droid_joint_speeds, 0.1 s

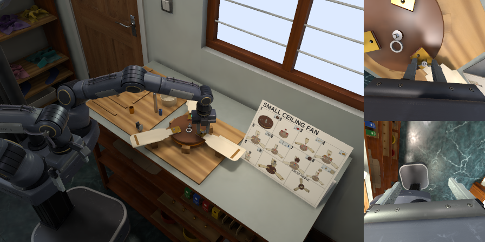R joints -4 7 15 90 -21 90 20, 395 -207 400, 0 0 -100, 0 -100 0, 110. L joints -2 65 -50 52 27 67 85, 616 394 104, 0 2 -100, 90 43 1, 32. Torso joints 577. Base. Camera 948 -627 1201, -29 66 -69, 92 39 -1

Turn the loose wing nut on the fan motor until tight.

[0.00, 0.00, 0.00, 0.00, 0.00, 0.00, 0.00, 0.00, 0.11, -0.15, 0.42, 0.06, -0.40, -0.13, -1.92, 1.00, -0.001, 0.000, 0.000, 0.00]
